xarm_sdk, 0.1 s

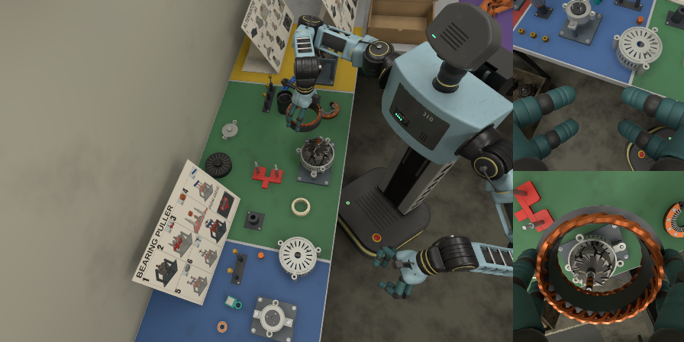R 348 -270 258, 2 -2 -100, -93 -38 -1, 112, tips 20 -66 130, 19 69 129, -19 69 129, -19 -67 130. L 492 298 236, 61 -28 -74, -42 -91 0, 38, tips 19 27 111, 19 -27 112, -19 -27 112, -19 27 112. Base. Camera 768 322 1198, -15 -46 -88, -85 51 -12
right.set_servo_cartesian([348.1, -270.1, 257.7, -179.6, -1.6, -67.8])
right.set_gripper_position(850)
right.move_thumb(19.5, -65.8, 130.2)
right.move_index(18.6, 69.3, 129.0)
right.move_middle(-18.6, 68.8, 129.0)
right.move_ring(-18.6, -66.8, 130.0)
left.set_servo_cartesian([491.6, 297.7, 235.8, -179.9, -42.0, -25.2])
left.set_gripper_position(288)
left.move_thumb(18.5, 27.0, 111.3)
left.move_index(18.6, -27.0, 111.7)
left.move_middle(-18.6, -27.1, 111.8)
left.move_ring(-18.6, 26.9, 111.8)
base.move(0.0, 0.0, 0.0)

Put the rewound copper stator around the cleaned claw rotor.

right.set_servo_cartesian([340.2, -218.3, 260.5, -179.8, -1.0, -72.0])
right.set_gripper_position(794)
right.move_thumb(17.8, -24.8, 134.2)
right.move_index(20.6, 3.3, 129.0)
right.move_middle(-16.6, 9.8, 131.0)
right.move_ring(-16.6, -8.7, 131.0)
left.set_servo_cartesian([491.2, 298.1, 236.0, -180.0, -42.1, -25.2])
left.set_gripper_position(287)
left.move_thumb(18.5, 27.4, 111.4)
left.move_index(18.6, -27.0, 111.6)
left.move_middle(-18.6, -27.5, 111.6)
left.move_ring(-18.6, 27.4, 111.5)
